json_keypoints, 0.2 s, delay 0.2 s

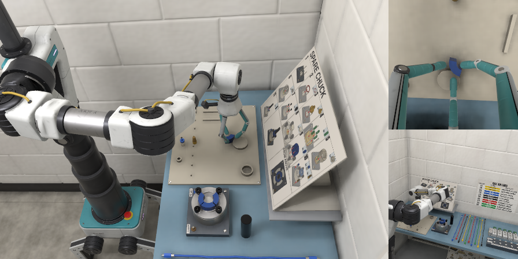R 585 16 34, 0 -1 -100, 47 88 -1, 33, tips 0 -23 200, 20 12 199, -19 12 199. Base. Camera 591 -821 1073, -10 64 -76, 99 5 -9
{"arm": {"points": [584.6, 17.9, 153.8, 572.3, -6.9, 34.1, 597.1, 39.4, 33.5], "thumb": [0.0, -22.7, 199.7], "index": [19.6, 11.6, 199.3], "middle": [-19.3, 11.7, 199.3]}, "base": [0.0, 0.0, 0.000]}

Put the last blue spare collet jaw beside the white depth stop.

{"arm": {"points": [584.7, 17.4, 146.1, 572.7, -6.5, 26.4, 597.1, 38.4, 25.9], "thumb": [0.0, -21.1, 199.8], "index": [18.6, 11.1, 199.3], "middle": [-18.2, 10.7, 199.3]}, "base": [0.0, 0.1, 0.000]}
